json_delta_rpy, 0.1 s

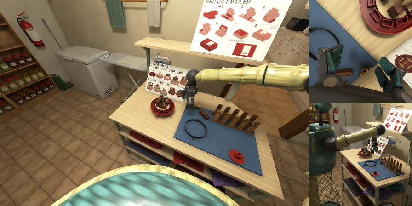R 787 -6 131, 2 -4 -100, 93 37 1, 95. Base. Camera 128 28 711, 68 25 -70, 34 -94 0

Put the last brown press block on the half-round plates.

{"arm": {"position": {"x": 2.3, "y": -22.9, "z": -4.6}, "rotation": {"roll": -1.8, "pitch": -0.8, "yaw": 3.7}}}
